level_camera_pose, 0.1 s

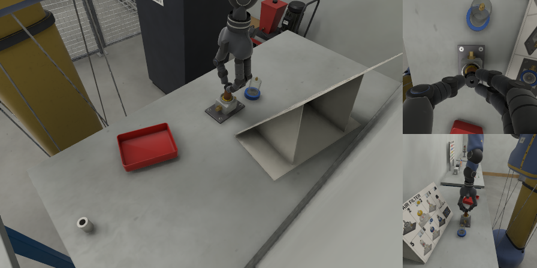R 107 468 591, 0 100 0, 63 0 -78, 16, tips 0 -19 176, 15 19 179, -15 20 178. Camera 590, 3 78 62, 100 -4 0
R527617398500600500563500422016t500500500i500500500m500500500

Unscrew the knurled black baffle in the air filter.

R527617398500600500562500421023t500496500i500504500m500504500
